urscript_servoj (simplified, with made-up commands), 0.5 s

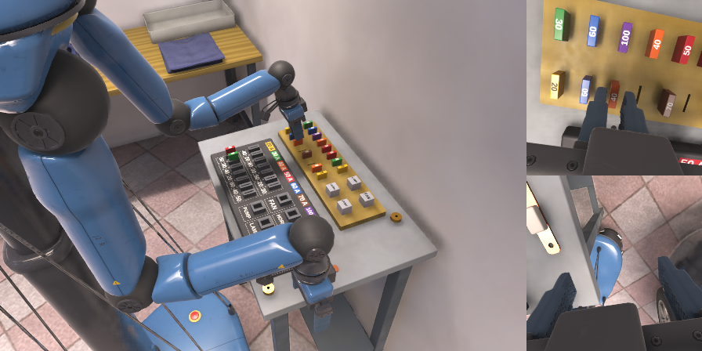R joints 14 -9 117 0 -107 -14, 363 -284 66, 0 0 -100, 0 -100 0, 94. L joints 5 15 87 1 -90 -6, 573 258 64, 21 0 -98, 0 -100 0, 18. Torso joints 790. Base. Camera 188 -635 806, 20 70 -69, 94 -34 -7
right: servoj([0.2359, -0.1656, 2.0405, -0.0020, -1.8734, -0.2373])
right: rq_move(0)
left: servoj([0.0954, 0.2634, 1.5147, 0.0202, -1.5707, -0.0962])
left: rq_move(205)
set_torso([0.790])
set_base([0.000, 0.000, 0.0000])

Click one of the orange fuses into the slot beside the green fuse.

left: servoj([0.0957, 0.2588, 1.4760, 0.0204, -1.5242, -0.0972])
